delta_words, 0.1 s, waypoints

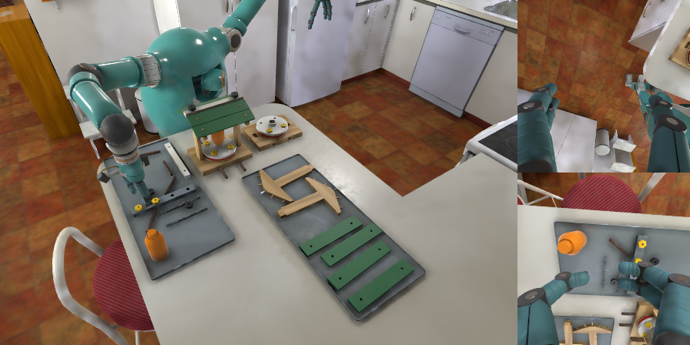R -331 689 626, 0 100 1, -62 -1 79, 36, tips 0 -27 129, 12 26 131, -12 26 130. L 273 534 1554, 0 100 0, -64 0 -77, 126, tips 0 75 145, 12 -74 147, -12 -74 147. Base. Camera 874, 0 69 72, 100 0 0

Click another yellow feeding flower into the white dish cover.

R left 17 down 27 near 16 cw 6 open 1t500499500i500500500m500499500 L away 1 tipaway 0 B500500500
